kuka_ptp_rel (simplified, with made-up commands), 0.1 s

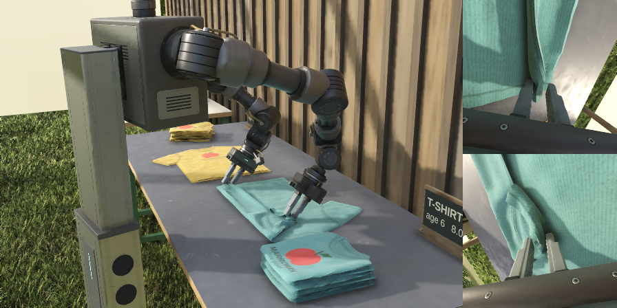R joints 73 11 -127 63 -61 37 -113, 413 -172 29, -60 14 -79, 77 -19 -61, 20. L joints 72 2 -130 54 -76 32 37, 413 189 29, -59 15 -79, -77 19 61, 20. Torso joints 867. Base. Camera -521 -1296 673, 52 81 -29, 84 -55 -3

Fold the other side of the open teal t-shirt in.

R: PTP_REL {A1 0.61, A2 0.84, A3 0.84, A4 2.31, A5 0.62, A6 -3.79, A7 1.73}
L: PTP_REL {A1 0.60, A2 1.86, A3 2.00, A4 3.61, A5 1.49, A6 -3.91, A7 2.50}
